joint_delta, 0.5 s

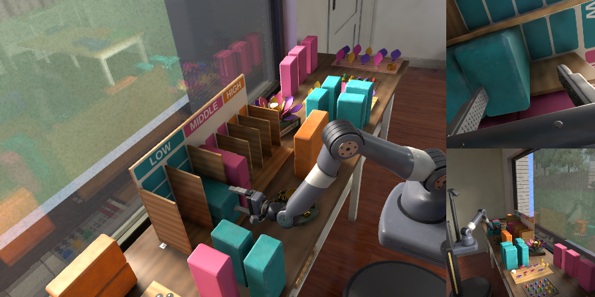R joints -40 63 82 46 -60 65, 653 307 168, 100 1 -6, 6 1 100, 92. Torso joints 576. Base. Camera 59 1001 1094, 53 -61 -60, -82 -56 -16

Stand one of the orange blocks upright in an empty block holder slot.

R490319631712593296513 B500500500
